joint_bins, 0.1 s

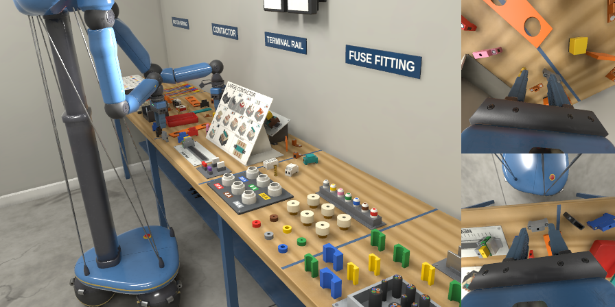R joints -57 -6 109 0 -104 37, 253 53 948, 0 0 -100, -35 94 0, 41. L joints -6 23 74 0 -97 -30, 570 164 952, 0 -1 -100, 58 81 -1, 41. Torso joints 833. Base. Camera 251 -2064 1623, 14 91 -38, 98 -19 -8

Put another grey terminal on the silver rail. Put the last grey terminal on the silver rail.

128 128 128 128 128 128 112 131 133 119 127 132 111 112 128 128 128 128
